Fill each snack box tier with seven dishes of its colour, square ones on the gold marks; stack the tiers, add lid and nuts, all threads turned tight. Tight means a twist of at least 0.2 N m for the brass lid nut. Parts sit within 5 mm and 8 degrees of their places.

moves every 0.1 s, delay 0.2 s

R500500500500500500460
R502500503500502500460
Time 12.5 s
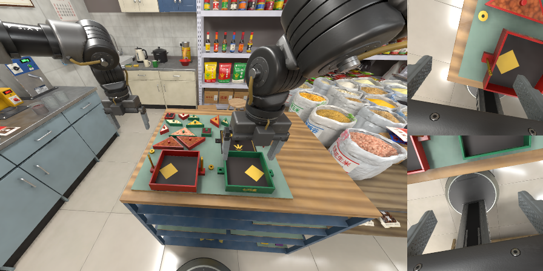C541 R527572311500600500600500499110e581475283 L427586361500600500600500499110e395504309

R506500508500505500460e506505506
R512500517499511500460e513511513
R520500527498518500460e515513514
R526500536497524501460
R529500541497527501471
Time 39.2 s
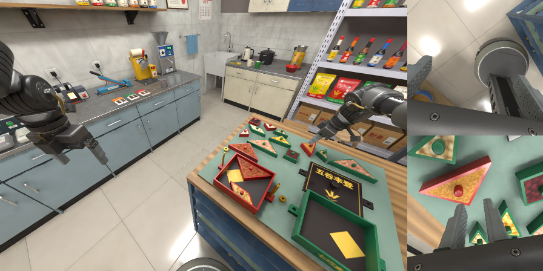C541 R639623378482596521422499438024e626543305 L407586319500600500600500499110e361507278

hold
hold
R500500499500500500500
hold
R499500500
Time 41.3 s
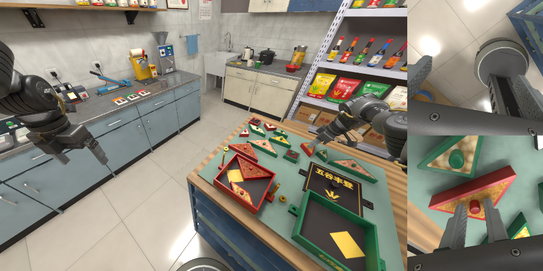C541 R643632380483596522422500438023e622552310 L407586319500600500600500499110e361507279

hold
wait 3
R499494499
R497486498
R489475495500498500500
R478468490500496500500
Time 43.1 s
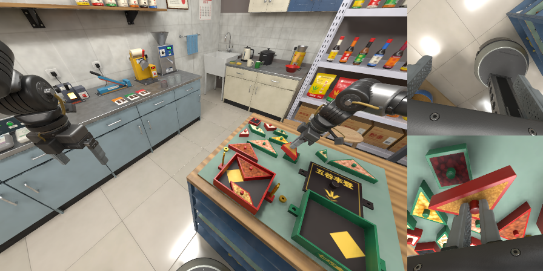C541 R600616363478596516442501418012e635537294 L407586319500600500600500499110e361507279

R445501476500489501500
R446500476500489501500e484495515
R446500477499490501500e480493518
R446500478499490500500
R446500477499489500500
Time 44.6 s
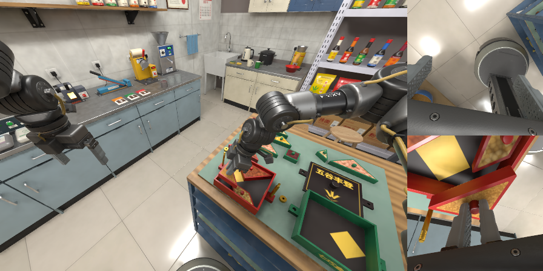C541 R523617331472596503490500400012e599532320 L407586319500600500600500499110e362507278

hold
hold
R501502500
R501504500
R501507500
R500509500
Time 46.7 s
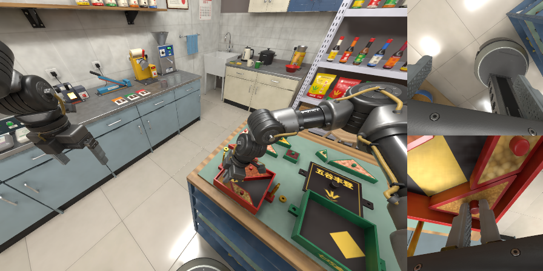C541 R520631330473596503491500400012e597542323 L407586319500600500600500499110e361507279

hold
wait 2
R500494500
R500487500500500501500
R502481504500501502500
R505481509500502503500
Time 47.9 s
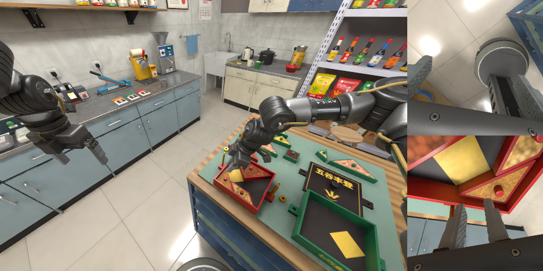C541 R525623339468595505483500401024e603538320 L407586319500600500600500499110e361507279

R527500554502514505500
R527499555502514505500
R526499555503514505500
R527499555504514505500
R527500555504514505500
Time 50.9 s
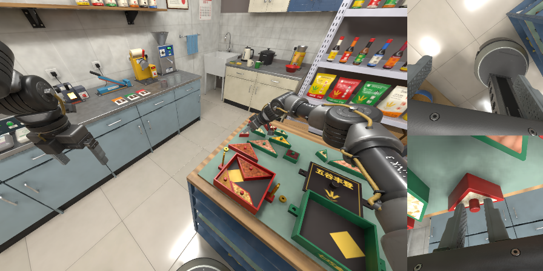C541 R562632412463585538429500430023e596557325 L407586319500600500600500499110e361507279

hold
hold
R500494499
R499487497
R496475490
R491468479500499500500
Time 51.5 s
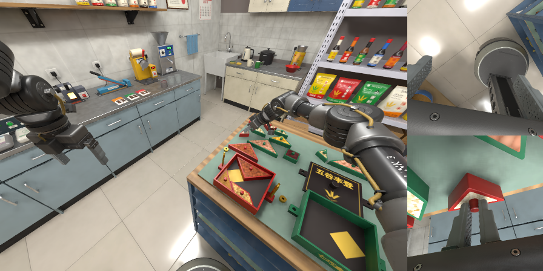C541 R562630412463585538429500430011e596556324 L407586319500600500600500499110e361507278

R486469466500498500500
R481476456e532481482
R479486451499498500500e528487483
R477495449499497500500e525494484
R477499449499497501500e521498486
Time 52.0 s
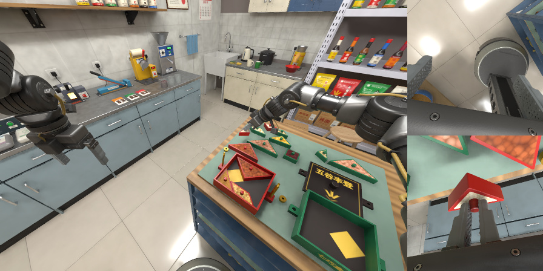C541 R556617399463585538429501429011e609546318 L407586319500600500600500499110e361507279

R477500449499497501500e516500489
R477501448499497500500e513500491
R477501448500497500500e507497494
R478501452500497500500
R481502459
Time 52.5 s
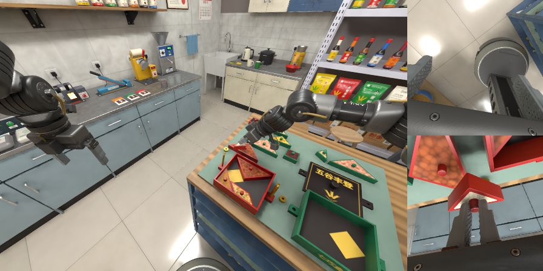C541 R542616369461585536433501426011e619545311 L407586319500600500600500499110e361507279

R487504471499498500500
R492507482
R496505492
hold
hold
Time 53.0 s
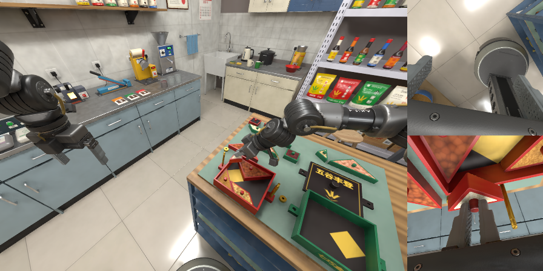C541 R535617353460585534436500424011e620544310 L407586319500600500600500499110e361507278

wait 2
R500502499
R500504499
R500507499
R500510500
R499511501
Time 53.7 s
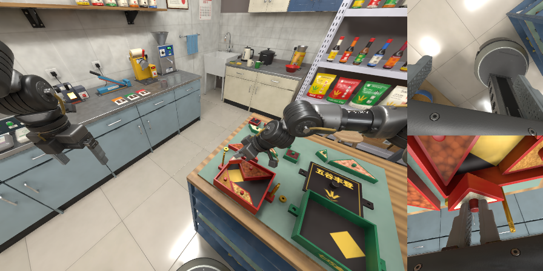C541 R535618353460585534436500423011e620545311 L407586319500600500600500499110e361507278

R499510502
R499510501
R500511500
R500511500
R501511500
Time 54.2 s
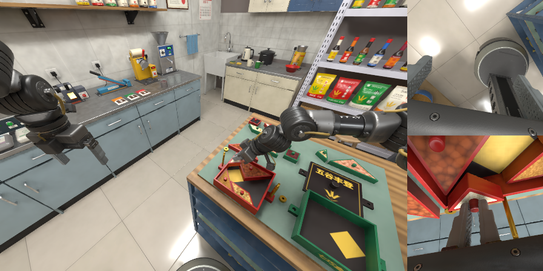C541 R534624353460585534436500423011e619549311 L407586319500600500600500499110e361507278

R501510500
R500508500
R500505500
R500503500
hold
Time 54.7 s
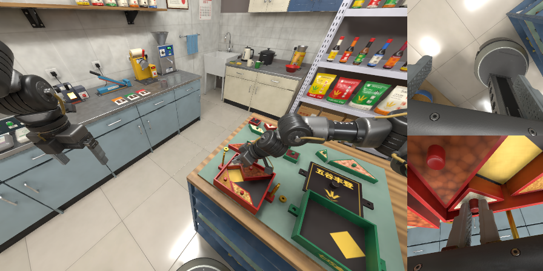C541 R534629353460585534436500424011e619553312 L407586319500600500600500499110e361507278

hold
R500500500500500500513
hold
hold
hold
hold
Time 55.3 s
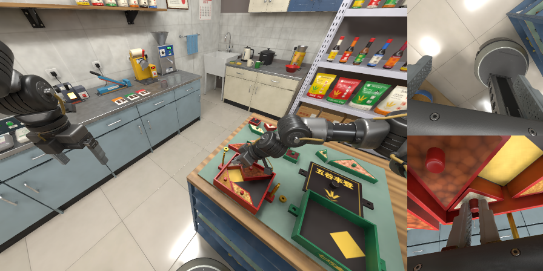C541 R534630353460585534436500423015e619554312 L407586319500600500600500499110e361507278

hold
R501494499499500499500
R501489499498500498500
R502484501496499495500
R504484503494499492500
R508489509492498490500e481474510
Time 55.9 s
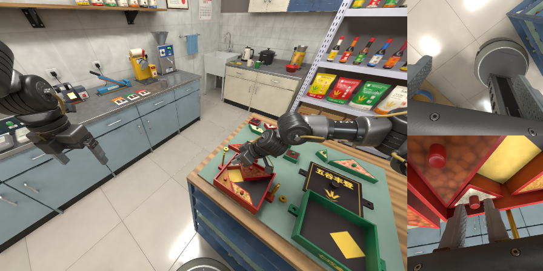C541 R535628353461586533436500423024e618551312 L407586319500600500600500499110e361507278

R513497516491497489500
R518500523491495487500
R521501527491494487500
R522501528491494487500
R522500528491495487500
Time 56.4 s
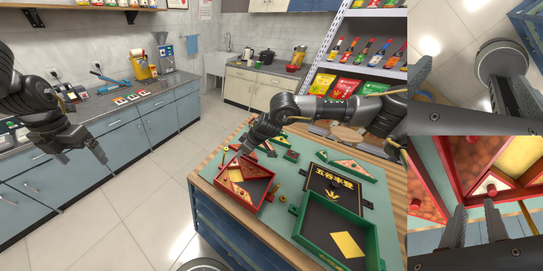C541 R539624358474594520439500421024e608541318 L407586319500600500600500499110e361507279

R520500527493495488500
R517500524495495490500
R513501517497496493500
R508501510498498496500
R504501505
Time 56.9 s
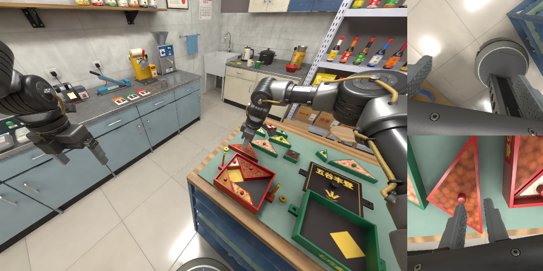C541 R551624374496600502448499414024e589537325 L407586319500600500600500499110e361507278

R502500502500500499500
R501500500
hold
hold
hold
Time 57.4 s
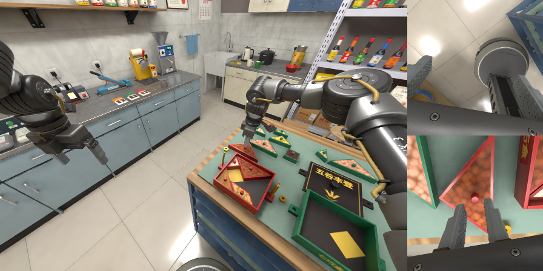C541 R554624377500600500450500414024e584537326 L407586319500600500600500499110e361507278

R500502500
R500505500
R500509500
R500512500
R500514500
R500513500
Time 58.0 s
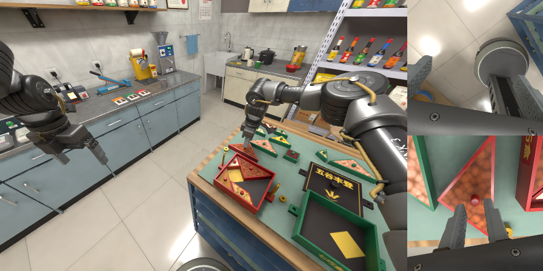C541 R554627377500600500450500414024e584538327 L407586319500600500600500499110e361507279

R500510500
R500506499
R500503499
hold
hold
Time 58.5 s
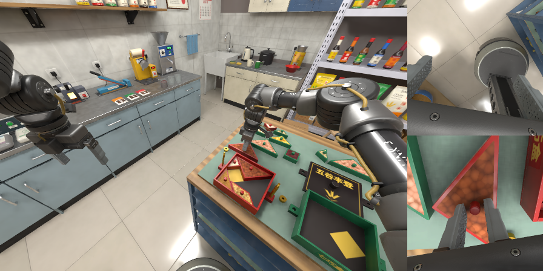C541 R553632377500600500450500414024e584542327 L407586319500600500600500499110e361507278

R501500500500500500476
hold
hold
hold
hold
hold
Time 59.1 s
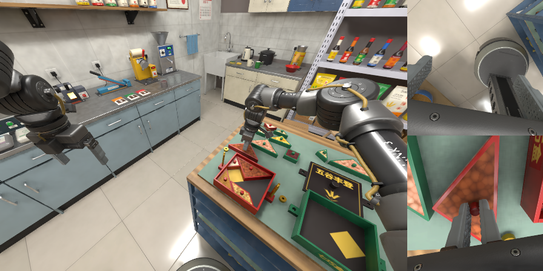C541 R554633377500600500450500414013e584542327 L407586319500600500600500499110e361507278

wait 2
R500493500
R500486500
R500474498500499500500
R499466495500496500500
R499468487500489500500
R500477477500482500500
R501488467500474500500
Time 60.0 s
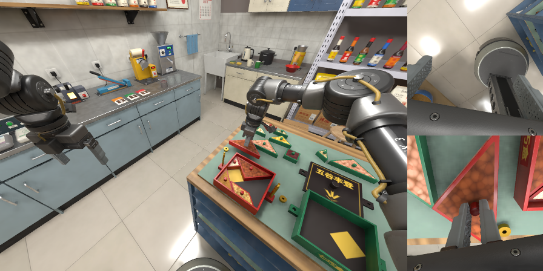C541 R554623376500600500452500412013e585535326 L407586319500600500600500499110e361507278

R501495460499467500500
R501499457499464500500e524487487
R500500456499463500500e521487487
R500500455499463500500
R500500455499463500500
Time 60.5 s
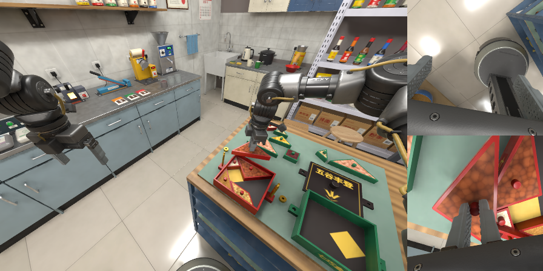C541 R553617358500600500500500400013e597527319 L407586319500600500600500499110e361507278

R500499456499463501500
R501500456499464500500
R501500459499466500500
R500501463499470500500
R500504473499478500500e502498498
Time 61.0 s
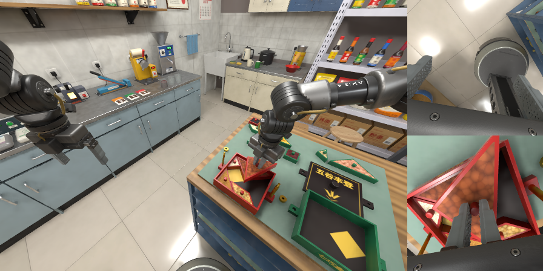C541 R554617335500600500563500422013e605522314 L407585319500600500600500499110e361507278

R500506483500486500500e500499500
R499504493500493500500
R500502498
R500500500
hold
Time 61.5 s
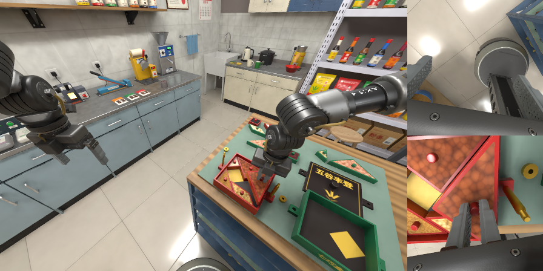C541 R553619322500600500586500450013e607522313 L407586319500600500600500499110e361507279

hold
R500501499
R500504499
R500507500
R500509500
R501510499
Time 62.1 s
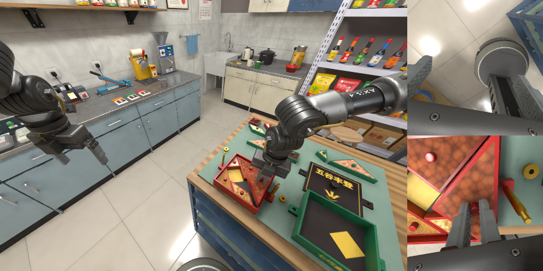C541 R553620322500600500586500450013e607523313 L407586319500600500600500499110e361507279

R501510499
R501511499
R501511499
R500511500
R500511500
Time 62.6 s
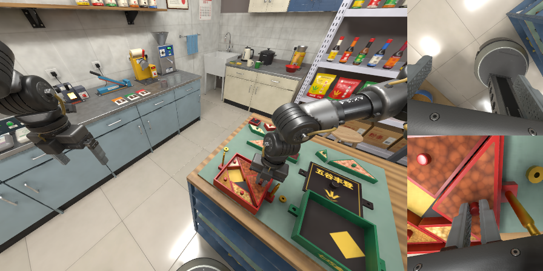C541 R554625322500600500586500450013e607527315 L407586319500600500600500499110e361507279

R500509500
R500507500
R499505500
hold
R500501500
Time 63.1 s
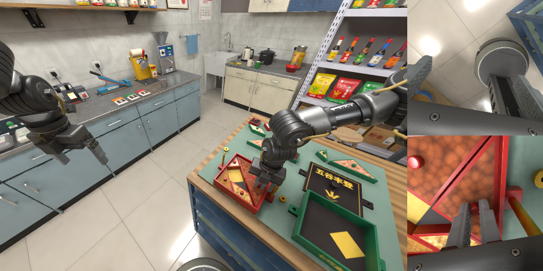C541 R554631322500600499586500450013e606531316 L407586319500600500600500499110e361507278

hold
hold
R500500500500500500511
hold
hold
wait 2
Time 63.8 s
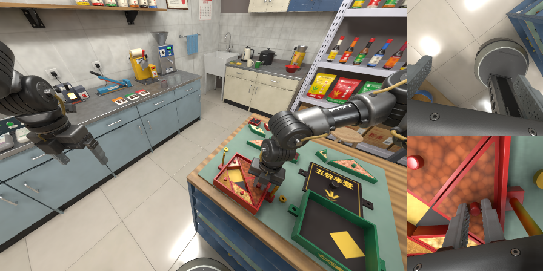C541 R554632322500600500586500450024e606532317 L407586319500600500600500499110e361507279

hold
R500494499
R500486499
R500474500499500501500
R501464500499501501500e506472486
R506459500499506501500e510469481
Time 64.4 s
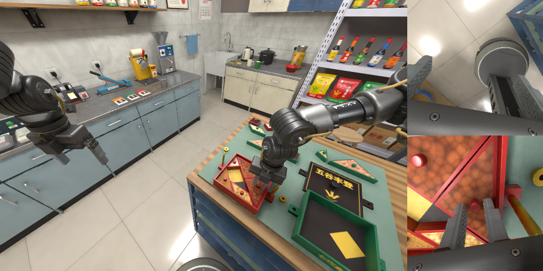C541 R554628322500600499587500450024e607530316 L407586319500600500600500499110e361507278

R512459502498512501500
R521467504498521501500
R529477506497529501500
R535488508497534502500
R537496509498537503500
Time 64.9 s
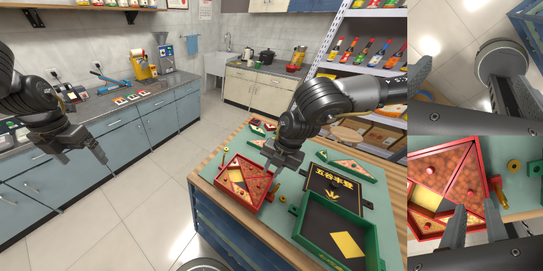C541 R560608323497600497572500431024e614517306 L407586319500600500600500499110e361507279

R538500509499538503500e532511474
R538500509499538504500e530511472
R537500509499537504500
R537500509500537504500
R537500509501537504500
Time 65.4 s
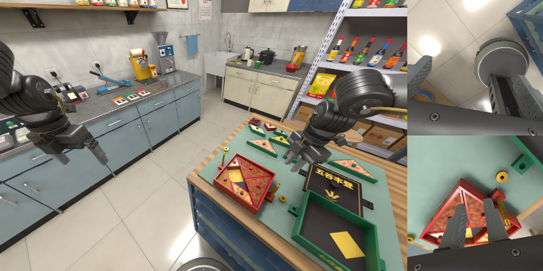C541 R580606328489599499512500401024e631521291 L407586319500600500600500499110e361507278

R538500510501538504500
R538500510502537504500
R538499511503537504500e516511474
R538499511503538503500
R538499511503538502500
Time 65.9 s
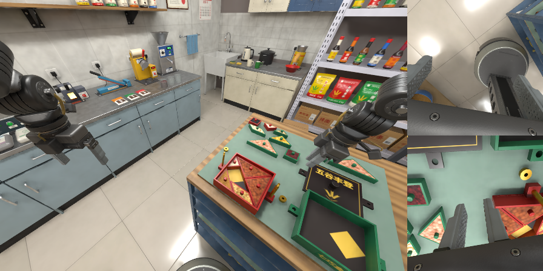C541 R598606332483598509451499413024e644531276 L407586319500600500600500499110e361507278

R539500511504537502500
R540500511505537502500
R541500510505537501500
R541500509504538500500
R541500510504538499500
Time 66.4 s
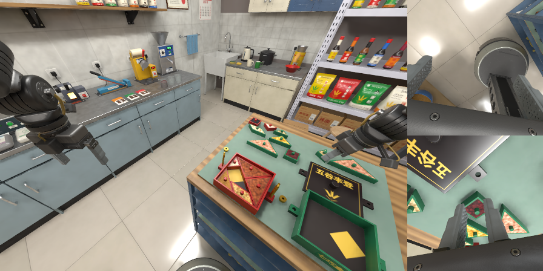C541 R621606338491596527404499471024e650537265 L407586319500600500600500499110e361507278

R540499510504537499500e500500500
R541499509504538498500e498496504
R541500508504537498500e496493508
R542503508503537497500e495495512
R541509508502537497500e492496520
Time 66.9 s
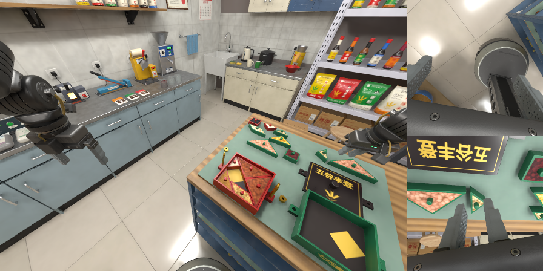C541 R641606342511594532406499534024e651539263 L407586319500600500600500499110e361507278

R540519507502538497500
R540527506501538497500
R537532506501534498500
R533531505501530498500
R524524503500522498500
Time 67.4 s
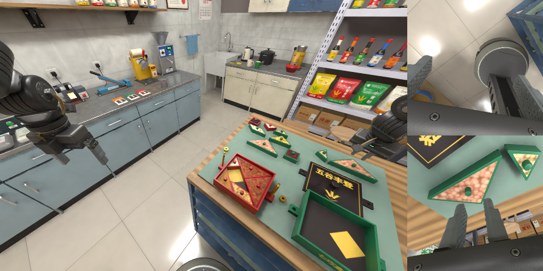C541 R666615346535592517455500590024e647538274 L407586319500600500600500499110e361507278

R514515502500514499500
R505506501500506499500
hold
R499499500500500500500
hold
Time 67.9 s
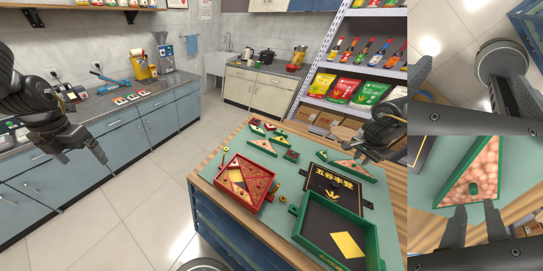C541 R675624347540591507484500599024e642542285 L407586319500600500600500499110e361507278

hold
R500502501
R500505500
R500509500
R500512500
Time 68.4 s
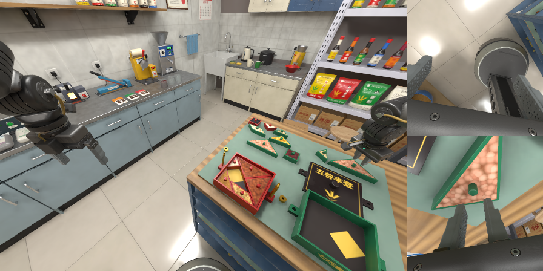C541 R675624347540591507484500599024e642543286 L407586319500600500600500499110e361507278

R500514500
R500513501
R500510500
R499505500
R499502500
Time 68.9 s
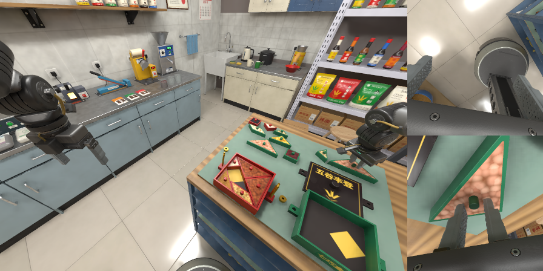C541 R675631347540591506484500599024e641546287 L407586319500600500600500499110e361507278

R500501500
hold
R500500500500500500476
hold
hold
hold
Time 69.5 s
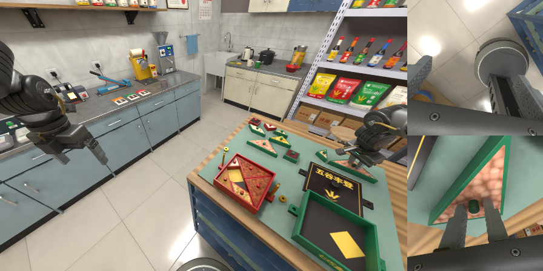C541 R675632348540591507484500599024e641547287 L407586319500600500600500499110e361507278

hold
hold
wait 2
R500493499
R500485499
R497474500500501500500
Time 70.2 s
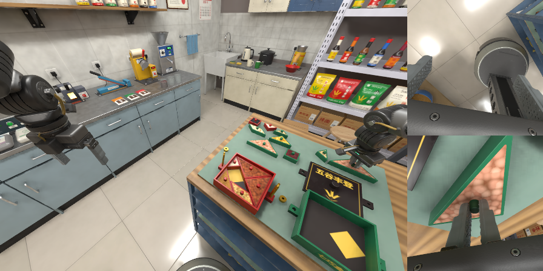C541 R675632347540591506484500599012e641547287 L407586319500600500600500499110e361507278

R492466499500503500500e498481498
R480468497500508500500e495480502
R467477493500514500500e492485508
R453488491499520500500e483481518
R443496489499525500500e475476525
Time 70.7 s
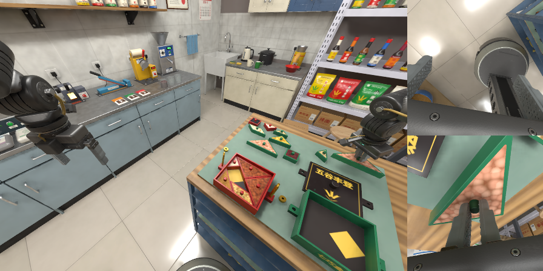C541 R669618347540591504492499600012e641540286 L407586319500600500600500499110e361507279

R439499485499527500500e471473526
R440500480499527500500e472477523
R443499475499528500500e475479518
R446500471499528501500e479482513
R449500468499528501500e486487507
